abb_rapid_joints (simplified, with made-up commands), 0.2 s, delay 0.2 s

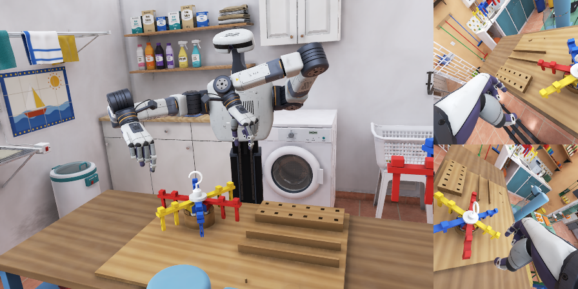R joints 89 49 -71 78 96 -72 -16, 651 -264 224, 1 0 -100, 72 69 0, 37, tips 15 11 125, 15 83 125, 6 43 74, -10 40 66, -21 39 60. L joints 122 12 -103 109 91 -102 135, 467 28 224, 1 1 -100, -71 -70 -2, 37, tips 15 -11 124, 15 -82 126, 6 -44 74, -10 -40 66, -21 -39 60. Torso joints 717. Base. Camera 1635 104 570, -95 -14 -28, -12 99 -8
T_ROB_R: MoveAbsJ [89.5,49.4,-71.2,77.8,95.6,-71.9,-16.2], v10, fine, tool0;
T_ROB_R: g_MoveTo 36.9;
T_ROB_R: Set_thumb [15.4,10.9,124.8];
T_ROB_R: Set_index [15.4,82.6,125.4];
T_ROB_R: Set_middle [6.2,43.1,74.0];
T_ROB_R: Set_ring [-9.7,40.3,65.7];
T_ROB_R: Set_little [-21.0,39.3,59.8];
T_ROB_L: MoveAbsJ [121.7,11.8,-103.5,108.7,91.2,-102.2,134.8], v10, fine, tool0;
T_ROB_L: g_MoveTo 37.0;
T_ROB_L: Set_thumb [15.4,-10.8,124.2];
T_ROB_L: Set_index [15.3,-81.9,125.6];
T_ROB_L: Set_middle [6.2,-43.8,74.0];
T_ROB_L: Set_ring [-9.9,-39.8,65.5];
T_ROB_L: Set_little [-21.5,-39.3,59.8];
Set_torso [716.6];
Set_base [0.0,0.0,0.0];

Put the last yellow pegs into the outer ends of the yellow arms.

Stop;
